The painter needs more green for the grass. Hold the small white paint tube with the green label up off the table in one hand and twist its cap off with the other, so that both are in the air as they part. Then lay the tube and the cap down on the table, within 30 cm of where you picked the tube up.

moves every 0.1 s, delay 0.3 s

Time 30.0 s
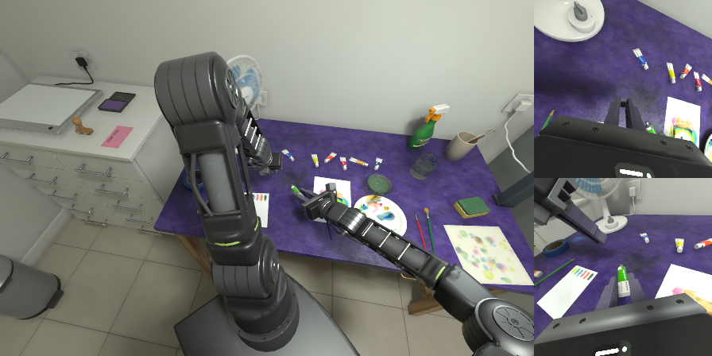C553 R525686372455553572584500553023e598622255 L501677392521588542598484485013e472546319

hold
R499501499 L499501501500504501500
R498503500 L496505503500508503500
R496507500 L492511507500513505500
R495509500 L489516510500519507500
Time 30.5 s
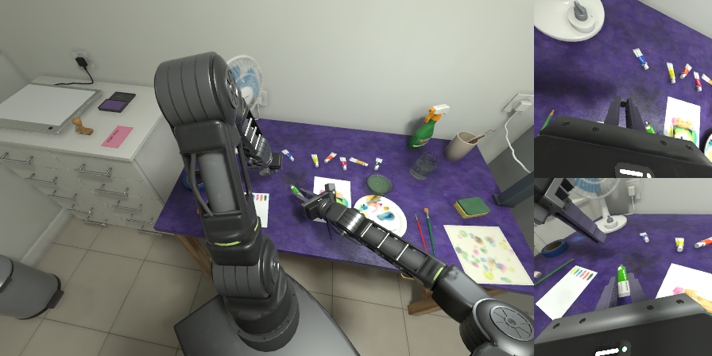C553 R524687372455553572585500553023e598623255 L501677392521588542598484485013e472546319

R496510501501500499500 L486520512499523509500
R496509501 L486522512499522509500
R498507500 L490524508500516507500e497519522
R499505499 L494523504501509504500e492518518
R500504499 L497516501
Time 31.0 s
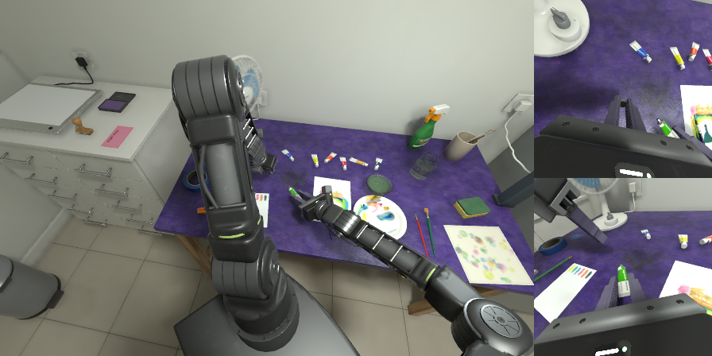C553 R523691373455553572585500553023e596627256 L496685397522591535590494457013e475551328

R500503499 L500510499
L500504499
hold
hold
R500499499500500500511 L500499499500500500513
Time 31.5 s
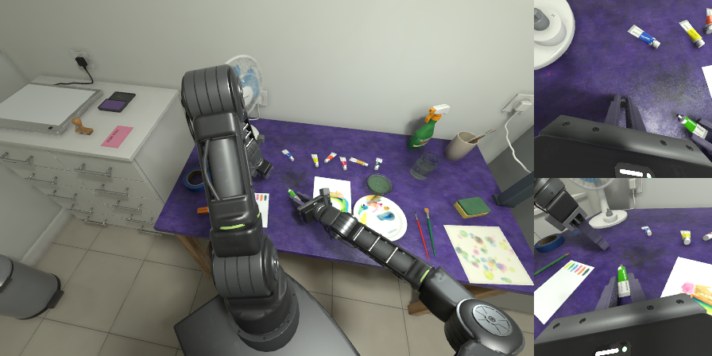C553 R522694373455553572585499553023e595629256 L493696400521593531582500443013e473559336

hold
hold
hold
hold
hold
R500498498 L500498499
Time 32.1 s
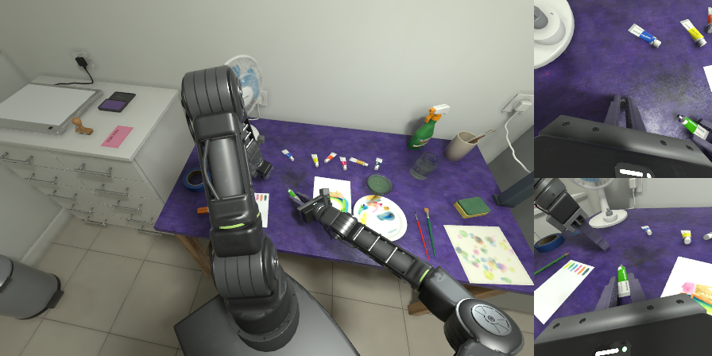C553 R522695373455553572585499553023e595629256 L493696400521593531582500443013e473560336

R501494496 L499493498
R503487494 L498487497
R506477488 L497478494
R510469482500500500509 L495469491500500500512
R515463475 L490462484
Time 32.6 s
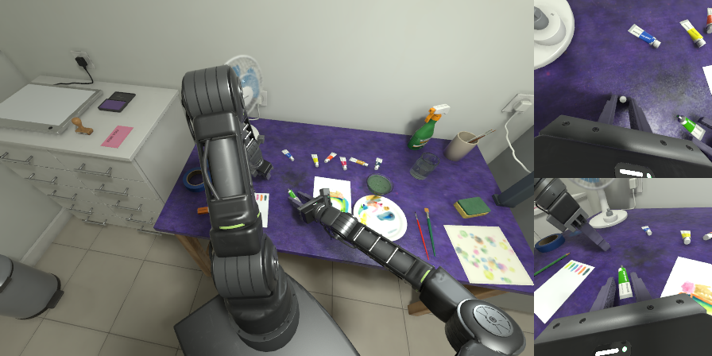C553 R522694372455553572585499553034e595629256 L493695400522593531582500443026e473559335

R517462470500499500514 L486461479500500500521
R516465470 L485465478
R514470475500500500516 L486471480499500500512
R510479482 L490480485
R506488488 L493488491
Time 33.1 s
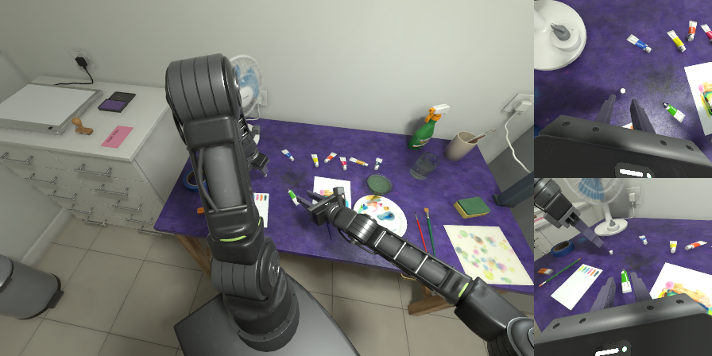C553 R529677362455553572585499553034e606618246 L489678393522592531582500443038e473547321

R503494495 L497495496
L499498498
hold
R499499498
hold
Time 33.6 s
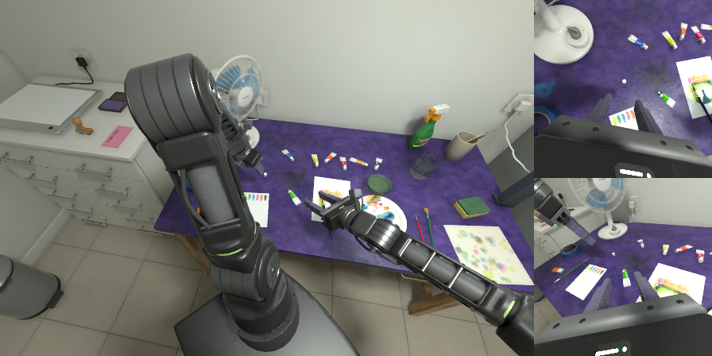C553 R534667354455553572585499553050e611609238 L484668387522593531582500443050e468543309

hold
hold
hold
hold
hold
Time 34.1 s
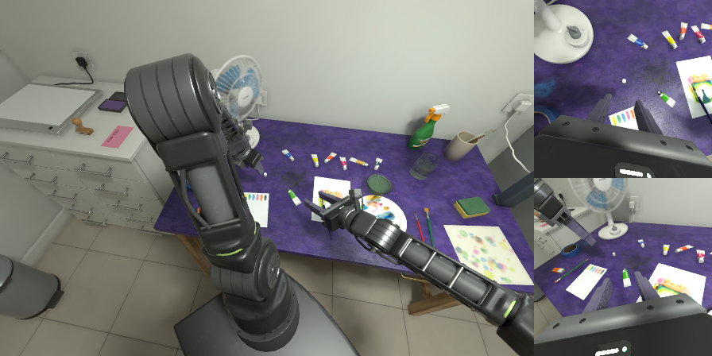C553 R534667354455553572585499553050e611608238 L484669387522593530582500443050e468543309

hold
hold
hold
hold
hold
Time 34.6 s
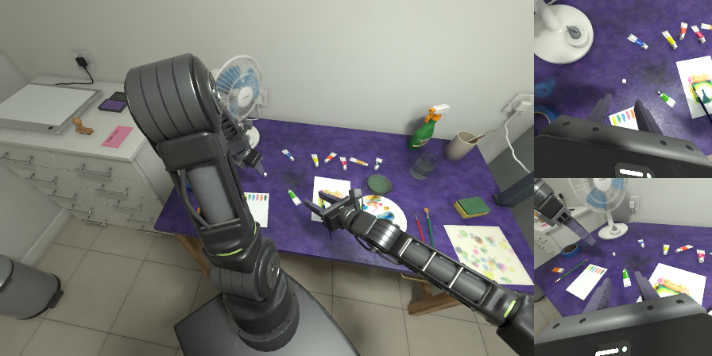C553 R534667354455553572585499553050e611608238 L484669387522593531582500443050e468543309

done
